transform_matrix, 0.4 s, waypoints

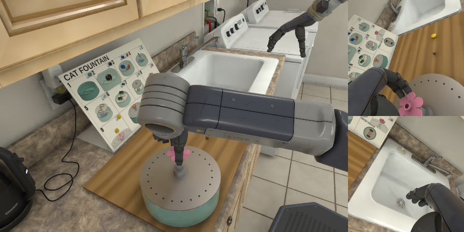R 404 -48 1145, 0 0 -100, 100 0 0, 96, tips 15 -12 123, 21 106 124, 4 106 125, -13 107 122, -28 104 102. L 446 541 1078, 0 -2 -100, -70 71 -2, 45, tips 15 -17 124, 24 -77 126, 6 -77 125, -10 -42 57, -22 -41 52. Base. Camera 198 817 1441, 55 -60 -58, -77 -64 -6
right matrix: -0.001 1.000 0.003 0.404 1.000 0.001 0.000 -0.048 0.000 0.003 -1.000 1.145; gripper: 0.096; thumb: 0.015 -0.012 0.123; index: 0.021 0.106 0.124; middle: 0.004 0.106 0.125; ring: -0.013 0.107 0.122; little: -0.028 0.104 0.102
left matrix: -0.715 -0.699 0.000 0.446 -0.699 0.715 -0.024 0.541 0.017 -0.018 -1.000 1.078; gripper: 0.045; thumb: 0.015 -0.017 0.124; index: 0.024 -0.077 0.126; middle: 0.006 -0.077 0.125; ring: -0.010 -0.042 0.057; little: -0.022 -0.041 0.052
base: 0.000 0.000 0.000

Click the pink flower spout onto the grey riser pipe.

right matrix: -0.001 1.000 0.002 0.404 1.000 0.001 0.000 -0.048 0.000 0.002 -1.000 1.145
left matrix: -0.713 -0.701 -0.002 0.446 -0.701 0.713 -0.027 0.541 0.020 -0.018 -1.000 1.060; gripper: 0.030; thumb: 0.016 -0.024 0.123; index: 0.024 -0.073 0.125; middle: 0.006 -0.074 0.125; ring: -0.010 -0.041 0.058; little: -0.021 -0.041 0.053
